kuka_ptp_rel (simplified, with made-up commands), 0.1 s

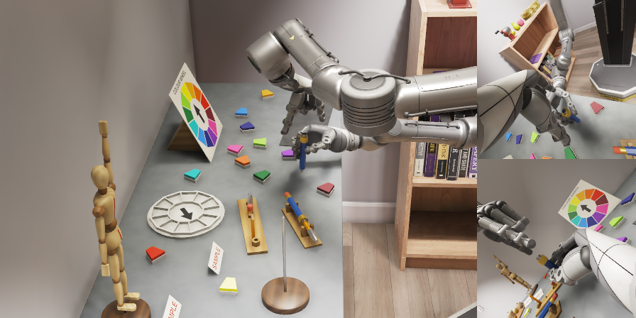R joints 7 4 -24 100 48 -11 48, 639 18 103, 32 95 7, 94 -32 9, 8, tips 16 37 134, 26 61 136, 7 61 136, -11 60 131. L joints 77 34 -65 79 115 -81 -71, 636 21 177, 3 2 -100, 63 78 4, 69, tips 9 7 134, 19 -109 136, 7 -47 85, -11 -44 71. Torso joints 762. Base. Camera 400 1544 1025, 22 -82 -52, -97 -23 -5

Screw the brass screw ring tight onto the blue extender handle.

R: GRIP(0.0)
L: GRIP(73.9)
L: SET_middle({middle_x 0.3, middle_y 1.1, middle_z -1.9})
